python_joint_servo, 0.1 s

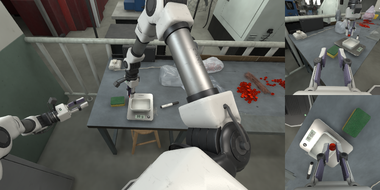R joints 125 22 101 -10 -26 -94, 529 -346 134, -2 15 -99, 100 -7 -4, 17. L joints 94 -14 59 97 -76 35, 639 -104 170, 0 -99 -14, -100 0 0, 30. Torso joints 697. Camera 113 -54 744, 46 -43 -77, -68 -73 0
right.servo_j([2.182, 0.382, 1.765, -0.179, -0.455, -1.646])
right.gripper.move(0.017)
left.servo_j([1.639, -0.243, 1.030, 1.702, -1.331, 0.610])
left.gripper.move(0.030)
torso.move(0.697)

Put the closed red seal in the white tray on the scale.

right.servo_j([2.158, 0.495, 1.765, -0.358, -0.442, -1.803])
right.gripper.move(0.000)
